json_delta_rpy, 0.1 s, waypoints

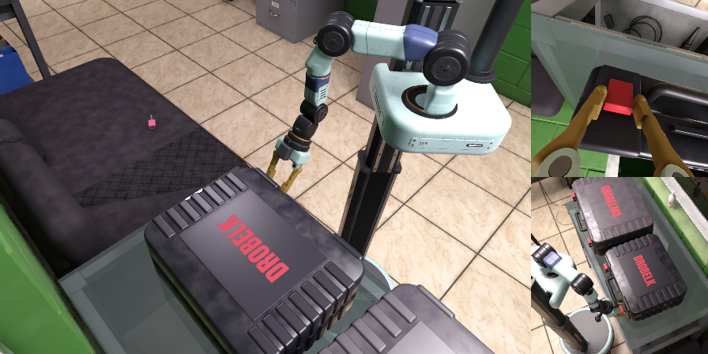R 59 -316 102, 35 -38 -86, 73 68 0, 39. Camera 774 -345 908, -68 0 -74, -3 100 2

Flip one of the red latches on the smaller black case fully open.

{"arm": {"position": {"x": -11.6, "y": 11.2, "z": -11.2}, "rotation": {"roll": 1.0, "pitch": 0.5, "yaw": 0.0}, "grip": 0.29}}
